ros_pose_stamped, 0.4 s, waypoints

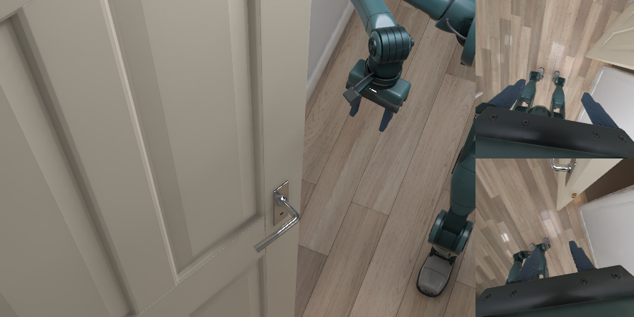R 324 -373 1175, 8 -6 -100, -16 -99 4, 56. L 351 -23 1147, 0 0 -100, 0 -100 0, 110. Camera 1253 -184 2480, -48 -25 -84, -41 91 -4
right_pose: {position: {x: 0.3243, y: -0.3735, z: 1.1754}, orientation: {x: 0.996, y: -0.077, z: 0.043, w: 0.024}}
right_gripper: {position: 0.0556}
left_pose: {position: {x: 0.3515, y: -0.0229, z: 1.1466}, orientation: {x: 1.000, y: 0.000, z: 0.000, w: 0.000}}
left_gripper: {position: 0.1100}

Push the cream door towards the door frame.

right_pose: {position: {x: 0.3567, y: -0.3818, z: 1.1769}, orientation: {x: 0.971, y: -0.198, z: 0.122, w: 0.052}}
right_gripper: {position: 0.0000}
left_pose: {position: {x: 0.3515, y: -0.0228, z: 1.1466}, orientation: {x: 1.000, y: 0.000, z: 0.000, w: 0.001}}
